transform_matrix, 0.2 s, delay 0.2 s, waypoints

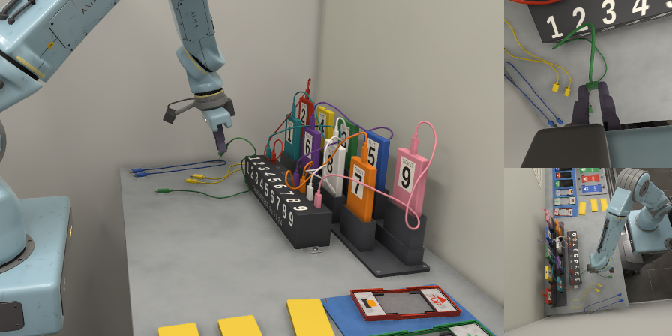R 491 320 912, 22 1 -98, -1 -100 -1, 14. Base. Camera 254 -732 1212, 27 91 -31, 96 -27 3
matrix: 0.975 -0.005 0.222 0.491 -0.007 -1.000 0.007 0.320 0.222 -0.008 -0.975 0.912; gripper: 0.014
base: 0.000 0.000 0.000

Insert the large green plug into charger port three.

matrix: 0.926 -0.004 0.377 0.511 -0.007 -1.000 0.006 0.302 0.377 -0.008 -0.926 0.920; gripper: 0.000
